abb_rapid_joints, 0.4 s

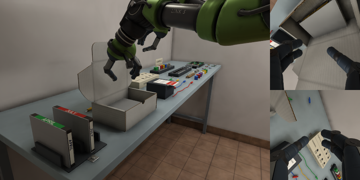R joints 2 6 107 12 -106 16, 602 -211 262, 72 0 -69, 66 -31 68, 24, tips 0 -21 146, 12 20 147, -12 20 147. L joints -21 -2 100 -22 -62 -96, 540 35 172, 28 -47 -84, 69 70 -16, 49, tips 0 33 145, 12 -33 146, -12 -33 146. Torso joints 843. Camera 171 544 315, 51 -81 -30, -84 -54 1
T_ROB_R: MoveAbsJ [1.7,5.9,107.3,12.1,-105.6,16.0], vmax, fine, tool0;
T_ROB_R: g_MoveTo 24.4;
T_ROB_R: Set_thumb [0.0,-21.1,145.6];
T_ROB_R: Set_index [11.5,20.4,147.0];
T_ROB_R: Set_middle [-11.5,20.4,147.0];
T_ROB_L: MoveAbsJ [-20.7,-1.8,100.0,-21.5,-61.9,-95.8], vmax, fine, tool0;
T_ROB_L: g_MoveTo 49.1;
T_ROB_L: Set_thumb [0.0,33.3,145.2];
T_ROB_L: Set_index [11.5,-32.8,146.5];
T_ROB_L: Set_middle [-11.5,-32.9,146.3];
Set_torso [843.3];

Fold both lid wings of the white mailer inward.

T_ROB_R: MoveAbsJ [1.6,5.9,107.3,12.1,-105.6,16.1], vmax, fine, tool0;
T_ROB_R: g_MoveTo 24.5;
T_ROB_R: Set_thumb [0.0,-21.4,145.1];
T_ROB_R: Set_index [11.5,21.0,146.6];
T_ROB_R: Set_middle [-11.5,21.0,146.6];
T_ROB_L: MoveAbsJ [-15.8,-6.8,108.9,-13.7,-73.2,-65.1], vmax, fine, tool0;
T_ROB_L: g_MoveTo 38.7;
T_ROB_L: Set_thumb [0.0,25.9,145.0];
T_ROB_L: Set_index [11.5,-27.0,146.3];
T_ROB_L: Set_middle [-11.5,-27.1,146.2];
